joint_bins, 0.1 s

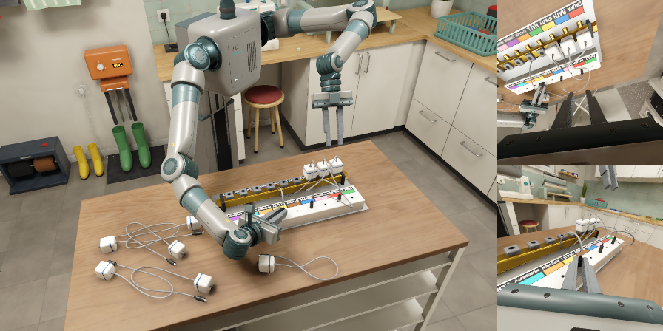R joints 36 47 -25 54 -60 102 -101, 583 -394 70, -6 94 -33, 100 7 1, 12. L joints 103 10 -103 100 -107 52 -129, 640 -163 249, 39 -43 -82, 75 66 1, 29. Torso joints 773. Base. Camera 1066 -1105 949, -51 59 -62, 78 62 -5

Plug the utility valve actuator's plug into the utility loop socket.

128 128 128 128 128 128 128 51 128 128 128 128 128 128 128 57 128 128 128 128
